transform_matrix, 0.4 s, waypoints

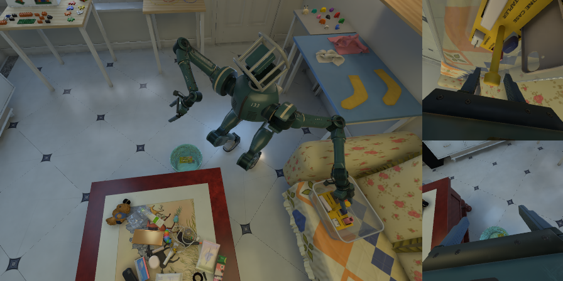R 410 -332 748, 52 -53 -67, -71 -71 1, 110. L 118 764 603, 17 69 -71, -98 21 -2, 52. Base. Camera 864 367 1738, -41 -33 -85, -67 74 3
right matrix: 0.475 -0.708 0.522 0.410 -0.471 -0.706 -0.529 -0.332 0.743 0.006 -0.669 0.748; gripper: 0.110
left matrix: -0.134 -0.977 0.165 0.118 -0.694 0.212 0.688 0.764 -0.708 -0.022 -0.706 0.603; gripper: 0.052
base: 0.000 0.000 0.000

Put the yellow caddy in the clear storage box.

left matrix: -0.134 -0.977 0.165 0.113 -0.694 0.212 0.688 0.736 -0.707 -0.022 -0.706 0.640; gripper: 0.063
